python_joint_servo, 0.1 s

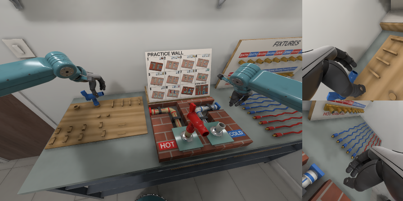R joints 87 58 -80 92 49 -101 103, 540 -447 122, 0 0 -100, 28 -96 0, 11, tips 16 34 124, 24 60 125, 7 60 125. L joints 104 55 -96 96 69 -60 43, 595 283 164, 0 0 -100, -100 9 0, 48, tips 15 -15 124, 24 -78 125, 6 -79 125. Torso joints 296. Base. Head 0 43. Camera 156 0 507, 73 0 -68, 0 -100 0
right.servo_j([1.517, 1.013, -1.396, 1.610, 0.847, -1.769, 1.804])
right.gripper.move(0.011)
right.move_thumb(0.016, 0.034, 0.124)
right.move_index(0.024, 0.060, 0.125)
right.move_middle(0.007, 0.060, 0.125)
left.servo_j([1.817, 0.955, -1.679, 1.682, 1.209, -1.043, 0.757])
left.gripper.move(0.048)
left.move_thumb(0.015, -0.015, 0.124)
left.move_index(0.024, -0.078, 0.125)
left.move_middle(0.006, -0.079, 0.125)
torso.move(0.296)
base.move(0.000, 0.000, 0.000)
head.move(-0.002, 0.751)

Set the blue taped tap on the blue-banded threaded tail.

right.servo_j([1.513, 1.010, -1.399, 1.604, 0.846, -1.764, 1.804])
right.move_index(0.024, 0.060, 0.126)
left.servo_j([1.775, 0.951, -1.677, 1.535, 1.165, -1.026, 0.796])
left.gripper.move(0.049)
left.move_thumb(0.016, -0.015, 0.124)
left.move_middle(0.006, -0.080, 0.125)
torso.move(0.298)
